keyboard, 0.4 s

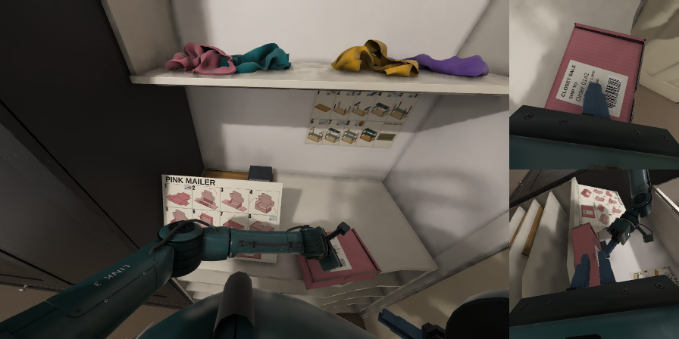R 339 574 90, -79 7 61, 0 -99 12, 16. L 260 575 258, 58 78 24, 22 14 -97, 0. Base. Head -5 40. Camera 1421, 0 64 77, 100 0 0

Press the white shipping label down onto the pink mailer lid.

L> d5 r8 s36
